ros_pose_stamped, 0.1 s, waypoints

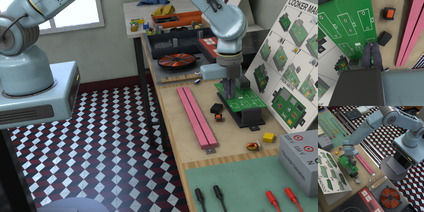R 642 -165 62, 0 0 -100, -100 0 0, 5. Camera 383 -992 469, 6 89 -45, 99 -12 -10
pose: {position: {x: 0.6424, y: -0.1647, z: 0.0618}, orientation: {x: 0.707, y: -0.707, z: 0.001, w: 0.001}}
gripper: {position: 0.0047}

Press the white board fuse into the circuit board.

pose: {position: {x: 0.6418, y: -0.1632, z: 0.0597}, orientation: {x: 0.705, y: -0.710, z: -0.002, w: 0.002}}
gripper: {position: 0.0147}
